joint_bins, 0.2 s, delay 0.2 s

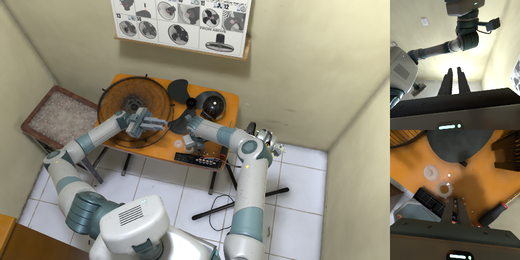R joints 81 -8 -123 66 -86 58 31, 588 118 672, 0 0 -100, 70 -71 0, 12. L joints 23 50 -42 83 -1 80 -113, 524 245 960, 0 -87 50, 100 1 0, 15. Torso joints 678. Base. Camera -2 -182 2259, 39 20 -90, 41 -91 -3

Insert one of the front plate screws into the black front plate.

128 128 128 128 128 128 128 2 128 128 128 128 128 128 128 29 128 128 128 128
